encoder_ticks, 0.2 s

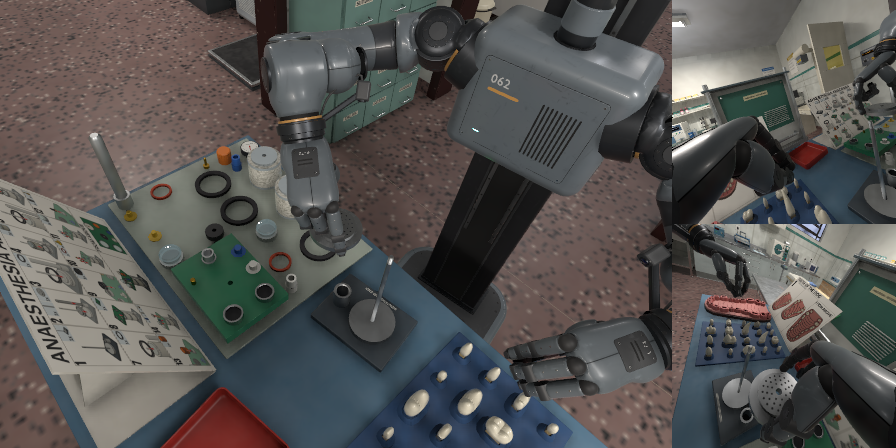R joints 45 63 -20 122 88 -80 24, 520 -125 232, -17 17 -97, 76 65 -2, 50, tips 17 1 124, 27 89 125, 6 45 64, -14 43 56. L joints 11 43 7 135 66 -67 22, 530 177 235, 23 -52 -82, -84 32 -44, 0, tips 16 -38 124, 24 -49 124, 6 -50 124, -13 -51 121. Torso joints 615. Base. Camera 849 101 723, -53 -35 -77, -62 78 7
2556,2764,1816,3441,3051,1139,2316,50,17,1,124,27,89,125,6,45,64,-14,43,56,2171,2532,2128,3589,2795,1283,2298,0,16,-38,124,24,-49,124,6,-50,124,-13,-51,121,615,0,0,2048

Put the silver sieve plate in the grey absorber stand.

2654,2688,1770,3390,3086,1103,2272,35,18,10,125,27,81,125,6,45,64,-13,43,56,2170,2531,2128,3589,2796,1283,2297,0,16,-41,123,24,-51,124,6,-50,123,-13,-52,121,615,0,0,2048
